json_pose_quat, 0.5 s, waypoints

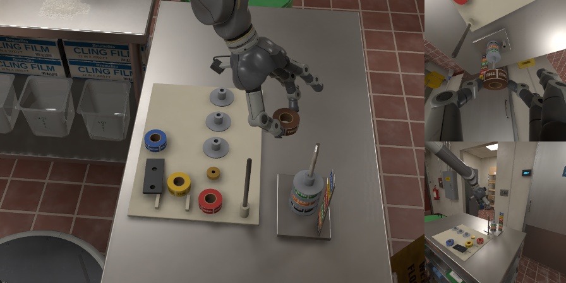R 680 -253 274, 34 -41 -84, 81 59 4, 48, tips 0 -37 176, 30 95 177, 0 35 178, -30 95 177. Base. Camera 233 -884 1137, 26 57 -78, 91 -41 1
{"arm": {"position": [0.680, -0.253, 0.274], "rotation": [0.259, 0.440, 0.853, -0.109], "gripper": 0.048, "thumb": [0.000, -0.037, 0.176], "index": [0.030, 0.095, 0.177], "middle": [0.000, 0.035, 0.178], "ring": [-0.030, 0.095, 0.177]}, "base": [0.000, 0.000, 0.000]}

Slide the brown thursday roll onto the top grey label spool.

{"arm": {"position": [0.721, -0.315, 0.273], "rotation": [0.266, 0.437, 0.853, -0.104], "gripper": 0.034, "thumb": [0.000, -0.029, 0.174], "index": [0.030, 0.094, 0.177], "middle": [0.000, 0.022, 0.175], "ring": [-0.030, 0.094, 0.177]}}
